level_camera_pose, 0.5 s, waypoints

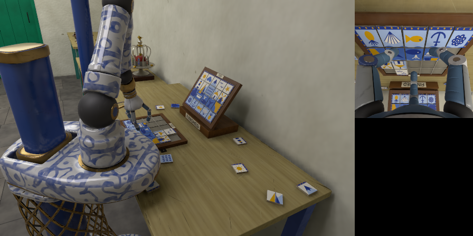R -161 551 985, 22 97 10, 5 -12 99, 72, tips 0 -44 147, 39 22 147, -37 22 146. Base. Camera 626, 2 47 88, 100 -4 0
R460638496522597510505488599072t500500500i500500500m500500500 B500500500

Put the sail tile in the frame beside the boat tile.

R460637496523597510505488599072m500499500 B500500507
